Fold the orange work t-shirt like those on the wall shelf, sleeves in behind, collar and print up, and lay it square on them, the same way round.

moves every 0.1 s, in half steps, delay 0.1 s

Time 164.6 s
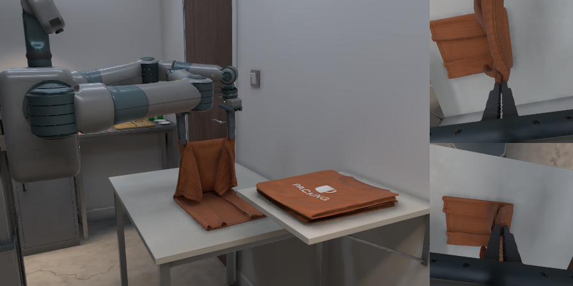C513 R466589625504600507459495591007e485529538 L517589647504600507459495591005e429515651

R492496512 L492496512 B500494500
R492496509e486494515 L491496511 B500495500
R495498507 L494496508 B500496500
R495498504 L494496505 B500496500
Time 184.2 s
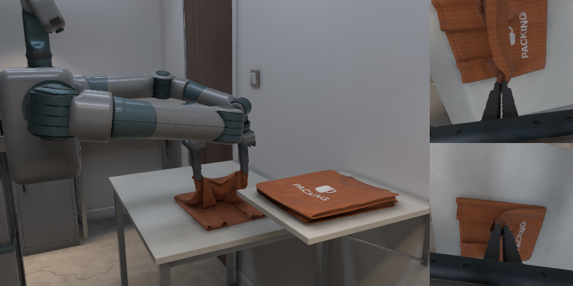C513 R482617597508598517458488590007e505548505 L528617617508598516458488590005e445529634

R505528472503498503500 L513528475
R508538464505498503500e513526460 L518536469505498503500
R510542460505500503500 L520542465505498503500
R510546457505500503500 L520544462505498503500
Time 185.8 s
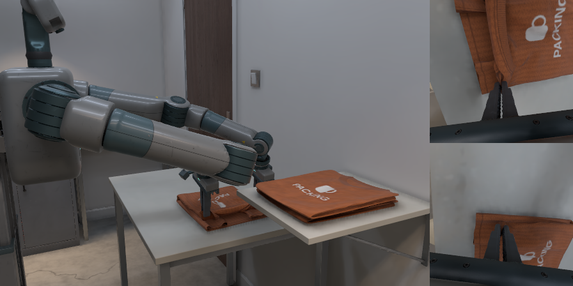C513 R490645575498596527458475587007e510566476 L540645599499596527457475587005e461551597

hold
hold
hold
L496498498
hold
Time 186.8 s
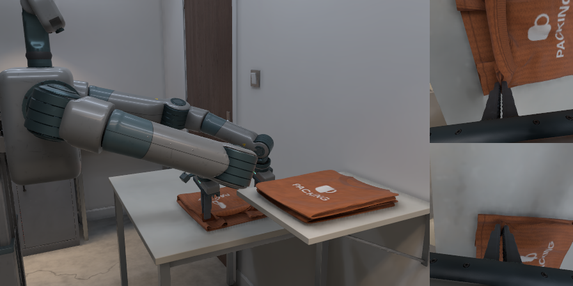C513 R490646574498596528458474587007e509568474 L541646598499596528458474587005e462553595

hold
hold
R497498500
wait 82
R496500498 L496498498501500502500
R496502498 L493500498
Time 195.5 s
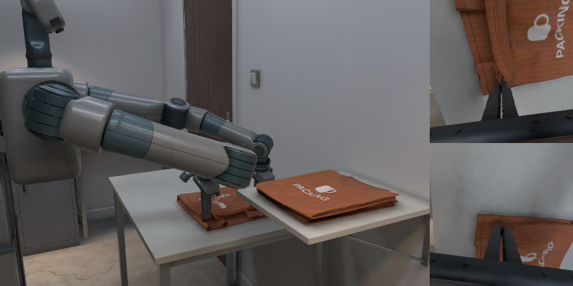C513 R490646575498596528458474587007e509568474 L540646598499596528458474587005e462553596

R493504498 L492502497
R493504498501500502500 L493502498503500500500
R493504498 L493502498503500500500
R493504498503500500500 L493502498
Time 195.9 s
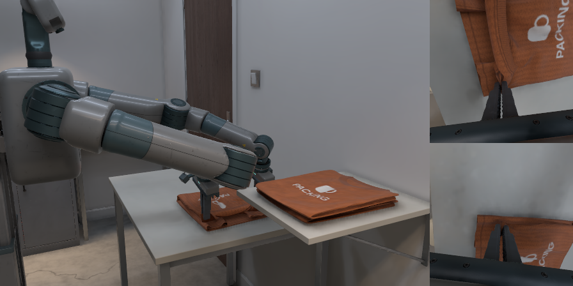C513 R490647574498596528458474587007e509568474 L540647598498596529458473587005e462553595

L493502498501500502500
L494500500
hold
hold
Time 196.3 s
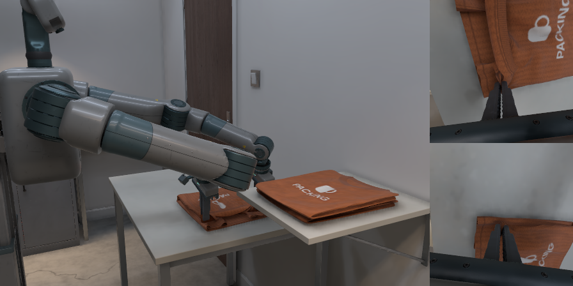C513 R489648574498596529458472586007e509569473 L540648598497596529458472586005e462554593

hold
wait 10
R500496494500500500540 L498496494500500497540
R504496489500500500540 L499494490500500497540
R504494489500502500529 L499494490500500497537
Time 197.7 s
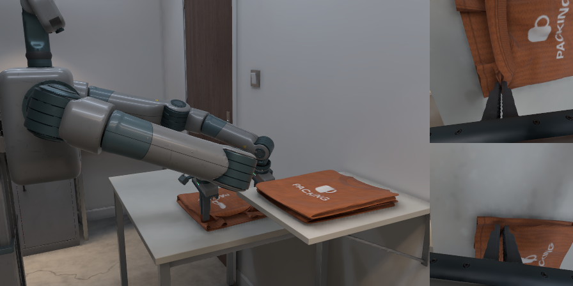C513 R489648574498596529458472586021e509569473 L540648598497596529458472586013e462554593

R502496493
L496496498500500500500
hold
hold
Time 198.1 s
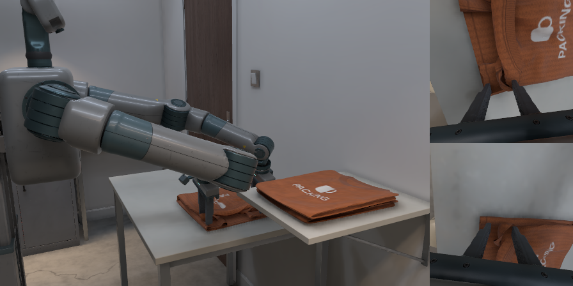C513 R490647573498596530458472587050e509569471 L540647596498595530458472586050e462554593

R497496500497500500500
R499488496496500498500 L497488497497500500500
R500478494493500498500 L499476493493500498500
R502464490487500498500 L501462492487502498500
R502456490485500497505 L499454490483502496505
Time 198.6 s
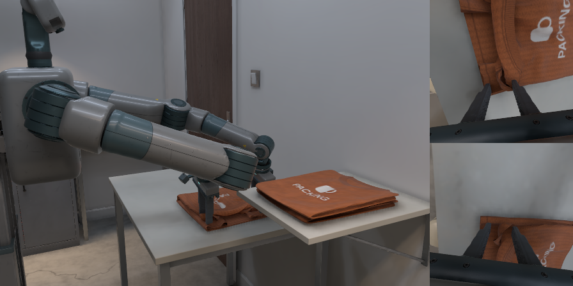C513 R490646572498596528458474587050e510568472 L540646596498596528458473587050e462553594

R502452493480502496500 L499452493480502496500
R502454496480502496505 L498454491478502496503
R502460496478502496500 L498458494478502496500
R502464496479502497500 L498462494480502496500
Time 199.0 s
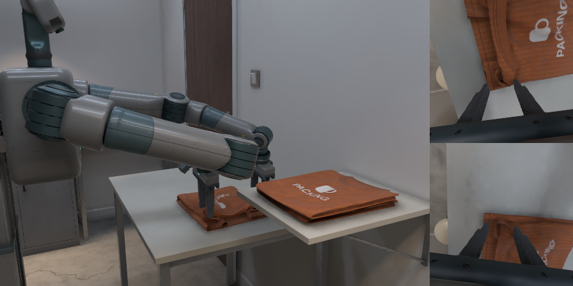C513 R491639571500598519459483589058e511562477 L541639595500598519458483589058e461548601

R502472496482500497500e500466543 L498470494483500496500
R502480496486500496500 L496478495487500498500
R500488497 L497486497490500498500
R499492498496500498503 L497492497494500500503
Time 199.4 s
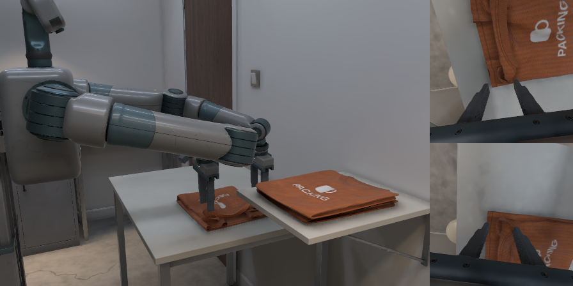C513 R491635570502600509459493591058e511556483 L541635594503600509458493591058e459545608

R499496498
hold
hold
hold
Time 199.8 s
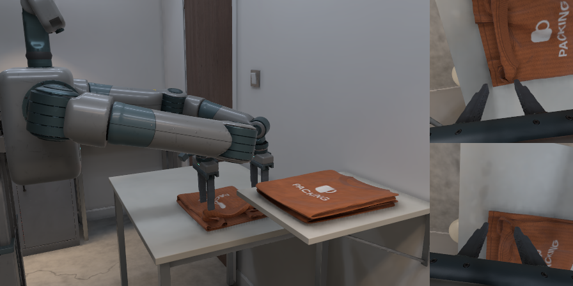C513 R491634570503600507459495591061e511555484 L541634594503600507458495591061e458545609

hold
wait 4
R497498505499500498494 L492498507500500500494
R495500512499500498477 L488498513499500498478
R492502528496500498500 L478500524497502497500
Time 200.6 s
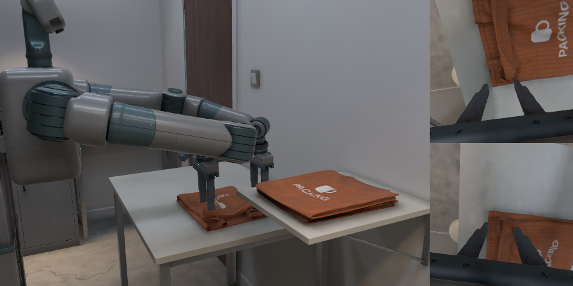C513 R491634571503600507459495591047e511555485 L541634594503600507458495591044e458545609

R489504539496500498483 L472502535496502498482
R488508547495500497500 L467506542495502497500
R488510547495500497489 L467510544493500498489
R490514546 L467514542
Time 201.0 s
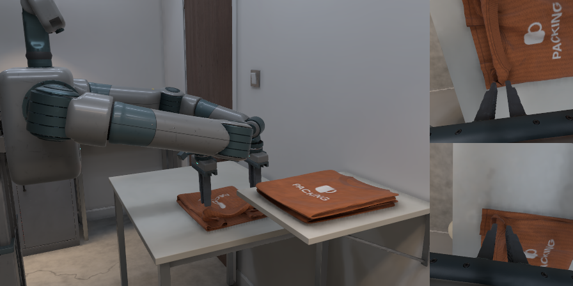C513 R490635577504600504459498591010e509555491 L537635599504600505459497591010e455544616

R488518545496502498491 L469518540496500498490
R489526542 L470524539e479508531
R489534539 L475532538e484516522
R491540526 L481538527
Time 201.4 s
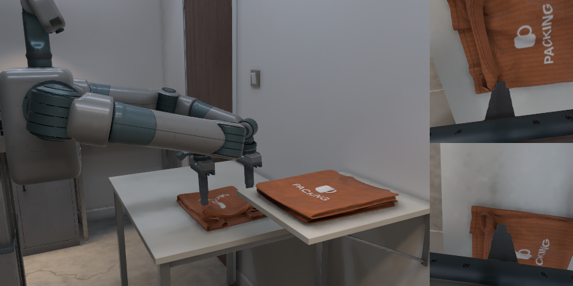C513 R489638584504600501459500591000e505557500 L532638606505600502459500591000e450545625

R493542514 L488542513
R497536503 L494538502
R502526496 L499530496
R502514493 L501516492
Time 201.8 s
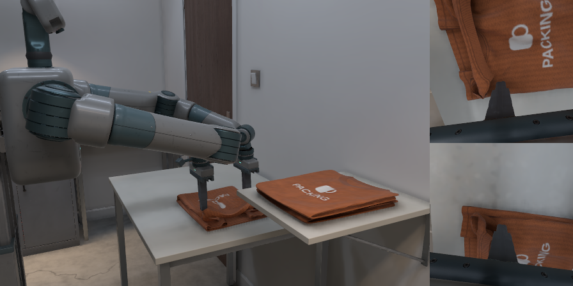C513 R488645587505600501460501591000e502561504 L531645609505600502459500591000e449548626

R504506489 L502508487
R506502482e507496486 L504502480
R509500474 L509500474
R511500467 L512498468
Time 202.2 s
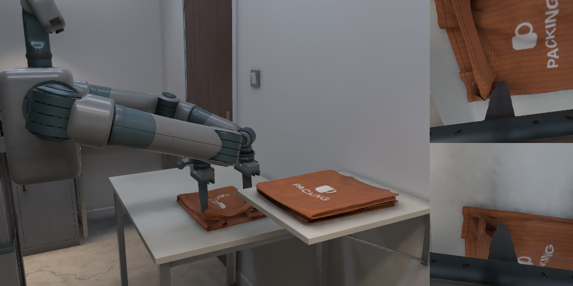C513 R489647585505600502460500591000e503562503 L532647607505600502459500591000e449550625

R514500461 L515498463
R516500460 L517498459
R516500460 L517498459
R514500461 L516498457
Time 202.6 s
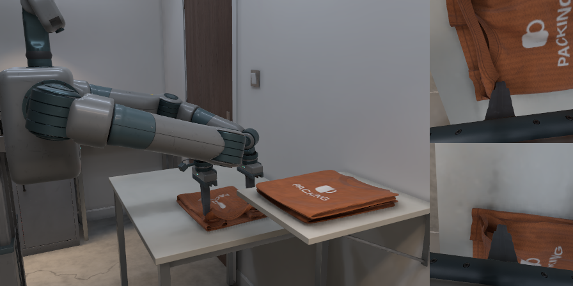C513 R491647579505600502460500591000e505562498 L534647602505600502459500591000e452551620

R513500460 L514498458
R513498460 L516498460
R513498460 L516498460
R513498460 L517498459
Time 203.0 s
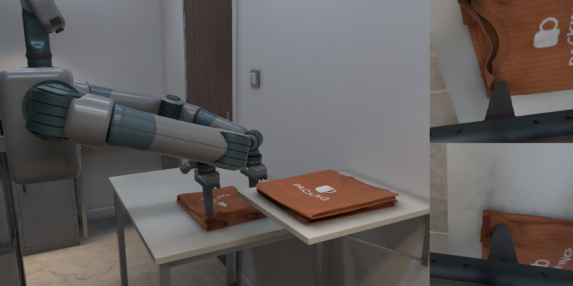C513 R493647573505600502460500591000e507562491 L537647595505600502459500591000e455552614

R513500460 L517498459
R511500461 L515498463
R510500465e509496468 L512498465
R508498472e509492477 L510498472
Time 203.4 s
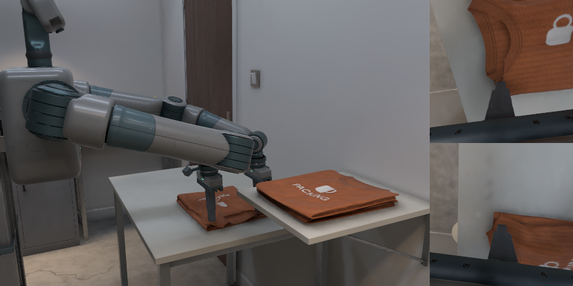C513 R496647567505600502459500591000e509562485 L540647589505600503459500591000e458553608

R506496482 L507496481
R502490487 L504492489
R502484493 L500484494
R499474496 L500472497
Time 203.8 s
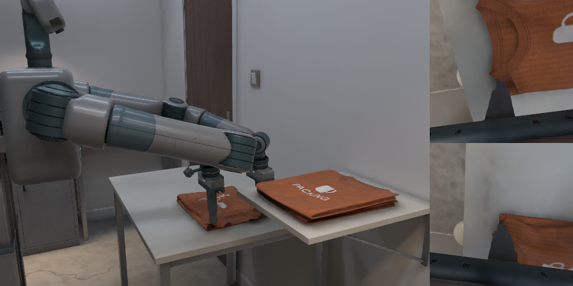C513 R497647564505600502460500591000e510560482 L542647586505600503459500591000e459553604

R497464497500500500510 L502462499500500500510
R495460497500500500507 L502458499500500500507
R495460497500500500528 L501458502500500500518
R491464502 L498462507
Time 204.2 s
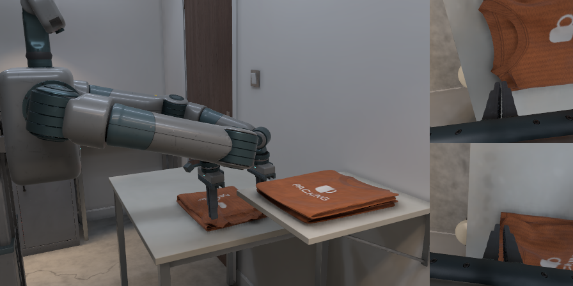C513 R497642563505600502460500591004e511558481 L543642586505600503459500591004e459550604

R489466512498500501540 L496466517498500501540
R483470523498500501524 L491470526498500501540
R479474531498500501514 L489472533498500501540
R480480528 L488478535498500501540
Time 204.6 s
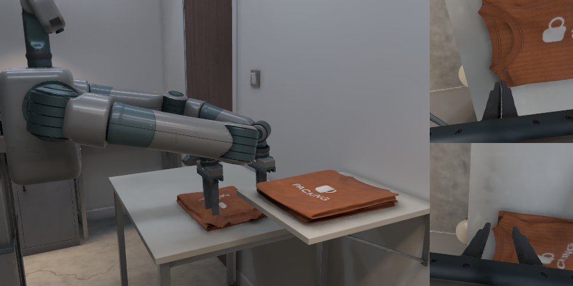C513 R495637565504600502459500591062e512555482 L543637588504600502459500591011e459547606

R484484524 L490484528498500501535
R489490515 L490490516
R494494508501500502500
hold
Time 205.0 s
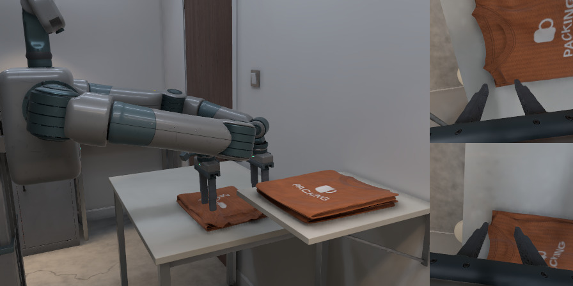C513 R493634569504600501460501591062e511554487 L541634593504600501459500591062e458546610

hold
hold
L497498500
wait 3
R497506503 L494504502501500502500
R495514510498498501500 L492514509
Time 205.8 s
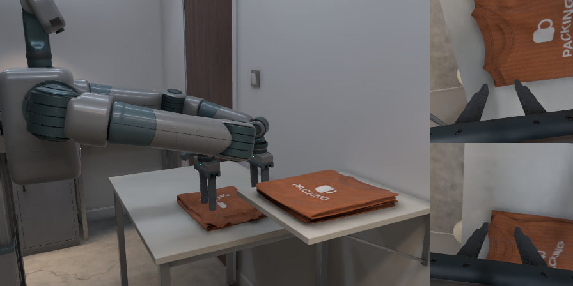C513 R493634569503600502460500591062e511555487 L541634593504600501459500591062e458546611

R492528518500498503500 L488526516501500504500
R490536522500498506500 L486536520500500506500
R490544522e486526523 L486544520501498507500
R492546518501500504500 L488546516
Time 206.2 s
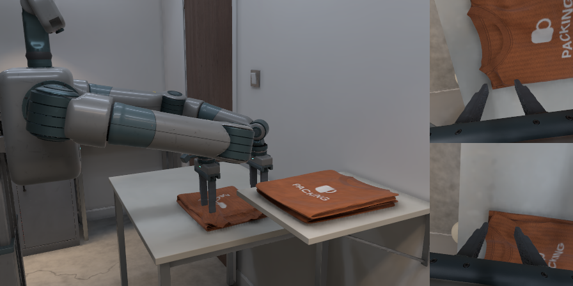C513 R492638572502600501459499591062e509557489 L540638595502600502459499591062e458548610

R495548512503500503500 L489548512503500503500
R495550510 L491550508503500503500
R497544505 L492542507
R498536504503500500500 L493534504
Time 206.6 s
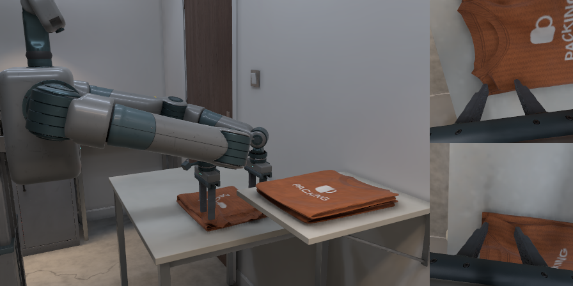C513 R491646574499600502459498591062e507561491 L539646597499600502459498591062e458553606

L494520502503500500500
hold
hold
hold
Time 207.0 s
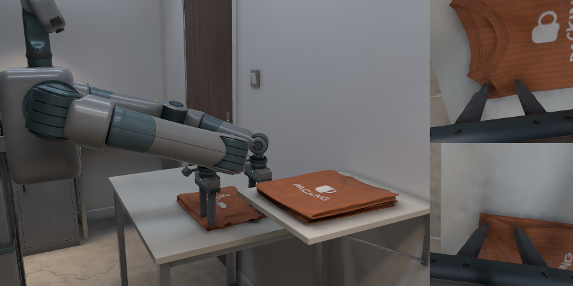C513 R491651575499600503459497591062e506564491 L539651598498600503459496591062e459556603

R497500500
L496498498
hold
R499500498
hold
R499500498
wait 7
R497502500 L494500500
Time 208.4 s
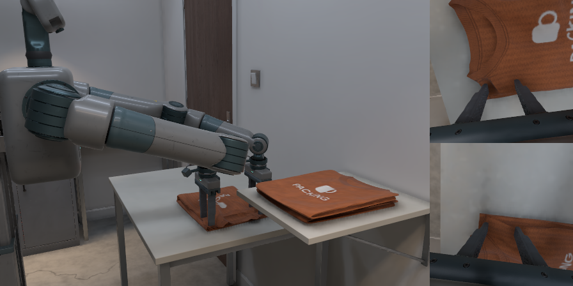C513 R491651575499600503459497591062e506565491 L539651598498600504459496591062e459557602

R497504500 L494504500
R497506500 L494508500
R499508498 L496510501
R499508498
L496506498
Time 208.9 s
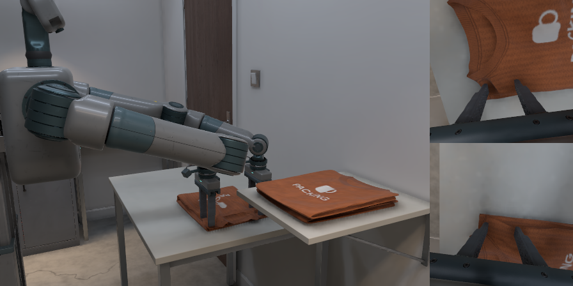C513 R491652575499600503459497591062e506565491 L539652598498600504459496591062e459557602

hold
R497504500
R497506500
L496504498
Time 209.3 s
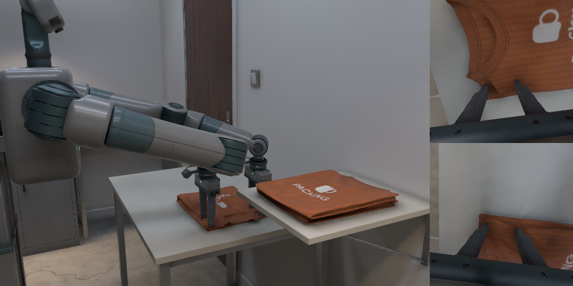C513 R491652575499600503459497591062e506565491 L539652598498600504459496591062e459558601

hold
hold
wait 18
L494504500
R499506498
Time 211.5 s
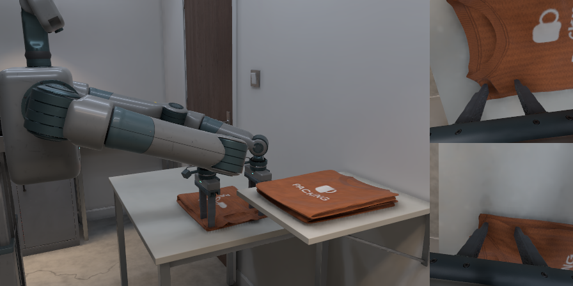C513 R491652575499600503459497591062e506566492 L539652598498600504459496591062e459558601

R499506498501500502490 L494506500500500500490
R497508503501500502490 L494506502500500500490
R494506508500500500490 L491506508500500500492
R492506512 L489506512
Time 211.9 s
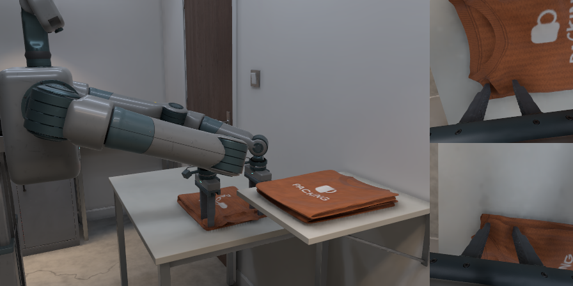C513 R491652575499600503459497591047e506566491 L539652598498600503459496591052e459558601

R491506514500500500490 L488506513500500500490
R491508514500500500490 L489506515
R492508512500500500492 L489506512500500500490
R492506512 L491506514
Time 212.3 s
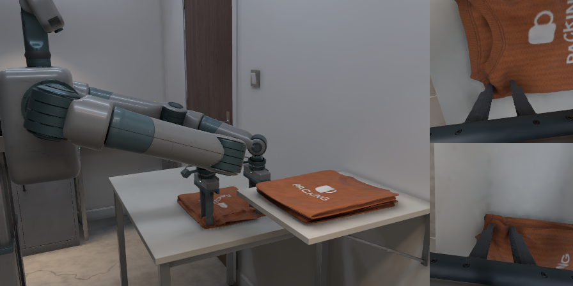C513 R490652577499600503459497591031e505566493 L538652600498600503459496591032e458558603

R491506511498500501490 L489506512500500500490
R492508512500500503490 L489506515501500502490
R491508514501500502490 L489506515501500502490
R492506512501498502490 L489506515501500502490
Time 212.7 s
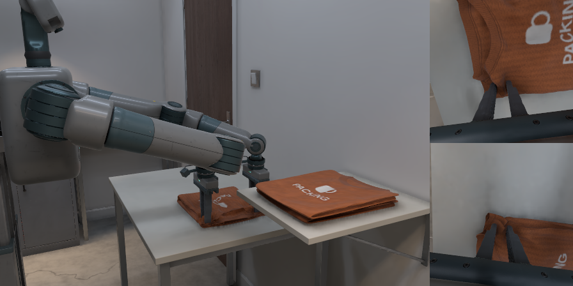C513 R490652579499600503459497591018e504566495 L537652602499600503459496591019e457557605

R492506509500498500491 L489508512500500500491
R492508507500500500491 L491508511500500500491
R494508505500500500493 L492508507500500500493
R494508502500500500493 L493508504501500502493
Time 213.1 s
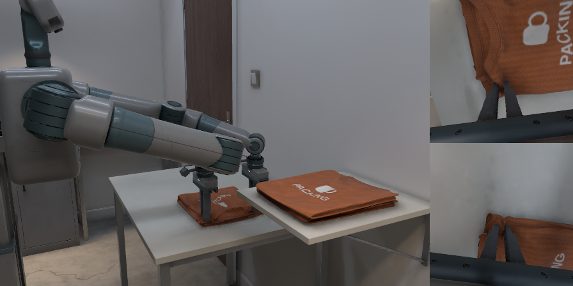C513 R489652580499600503459497591014e504566497 L537652603499600503459497591011e457557607

R496506501501500502493 L494508502501500502494
L494506502501500502495
L494508502500500500495
R496508501498500501500
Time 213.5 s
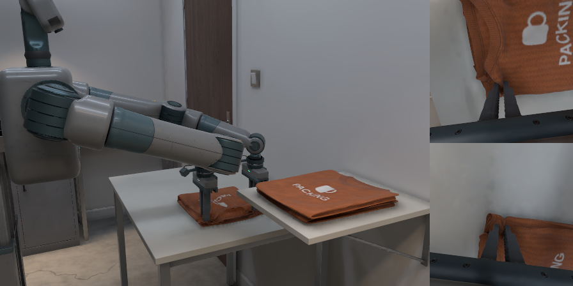C513 R489652580499600503459496591013e504566496 L537652603498600503459496591010e457557607

hold
hold
hold
hold
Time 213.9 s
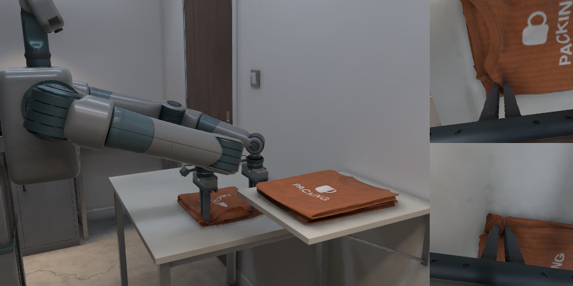C513 R489652580499600503459497591013e504566497 L537652603499600503459497591010e457557608

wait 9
R496502501 L493502504
R494496502 L493496504
R494486502 L491486505
R494474505 L491476505
R494464505497500500500 L492466507500502500500
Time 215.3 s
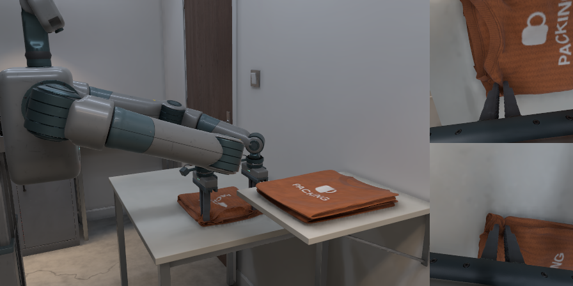C513 R489652580499600503459497591013e504566497 L536651603499600503459497591010e456556609

R494460505 L493460504499502498500
R494458505 L494456502
R495458504499500498500 L494458502497500500500
R495458504 L497458503497500500500
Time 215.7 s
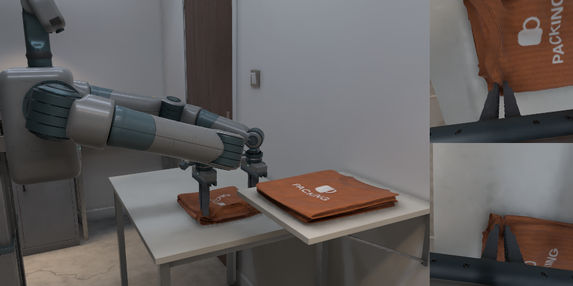C513 R488646582499600502459498591012e504563498 L536646605499600503459497591010e455552614

R495460504497500500500 L496460501497500500500
R497466503 L496466501
R497474503 L496474501
R497484500
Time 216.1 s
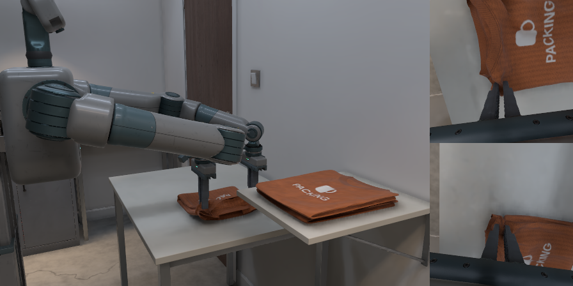C513 R488640582499600501459499591012e505560499 L535640605499600501459498591010e454549617

R497492500 L497490500
hold
hold
L497498497499500498500
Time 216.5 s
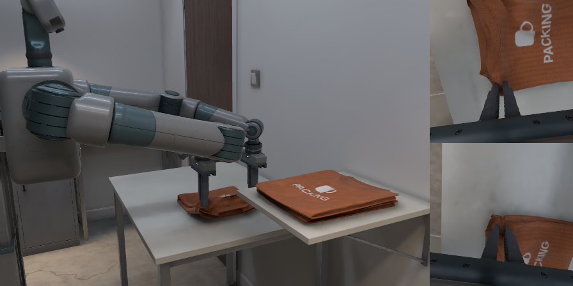C513 R488638583499600500459499591012e505559500 L535638605499600501459499591010e454548617

hold
hold
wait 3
R499496496 L497496500
hold
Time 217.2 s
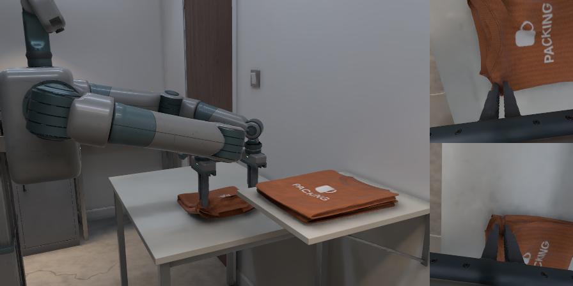C513 R488638583499600500459499591012e505559500 L535638605500600500459500591010e454548618

hold
hold
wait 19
R497494500500496497500 L497494500500496500500
R497490503500494497500 L496488501500494500500
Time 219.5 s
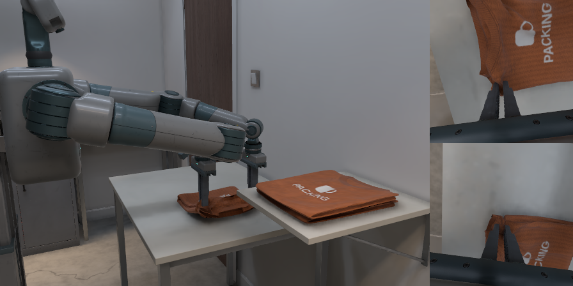C513 R488638582499600500459499591012e505559500 L535638605500600500459500591010e454548618

R495482507 L495480504
R494472508 L492470507
R492460512e499474520 L491458511
R490448516 L489448515
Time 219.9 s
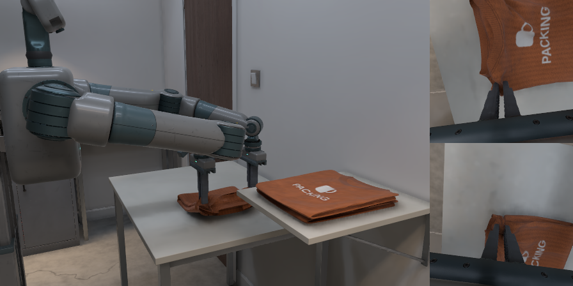C513 R487635583500600500457500590012e505557501 L535635606500600500457500590010e453546619

R490440522500502500500 L489440518500502500500
R488434523 L487434519
R487430525 L489432520
R486428523500502500500 L487428522500502500500
